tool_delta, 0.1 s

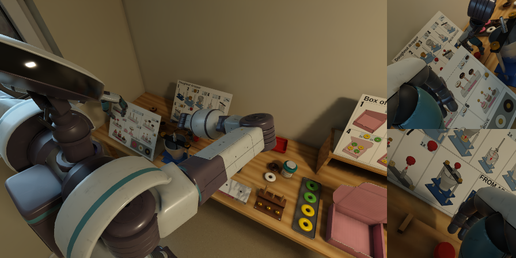R -25 911 861, 0 100 0, 54 0 84, 58, tips 21 19 153, 30 98 155, 5 97 154. L -453 675 816, 0 100 0, -90 0 -44, 28, tips 21 -34 153, 30 -82 155, 5 -82 155. Base. Camera 1775, -3 70 71, 100 4 0

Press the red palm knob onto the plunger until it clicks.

R500500521500500500501t500500500i500499499m500501500 L500500500500500500501t500499500i500500500m500500500 B500500500
